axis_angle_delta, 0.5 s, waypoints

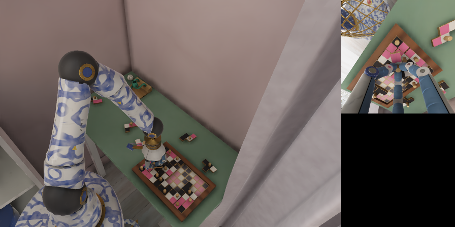R 286 -243 835, 0 0 -100, 79 -62 0, 7, tips 0 -12 146, 10 6 147, -10 6 146. Base. Camera -230 -248 1784, 64 -7 -77, -7 -100 3

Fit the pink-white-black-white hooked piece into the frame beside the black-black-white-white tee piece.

position: -6.0 -6.4 0.1; rotation: -0.01 0.00 -1.00 43.0; gripper: 0.0; thumb: 0.0 0.8 -0.4; index: -1.0 -0.6 -0.6; middle: 1.0 -0.5 -0.6
base: 0.0 0.0 0.0
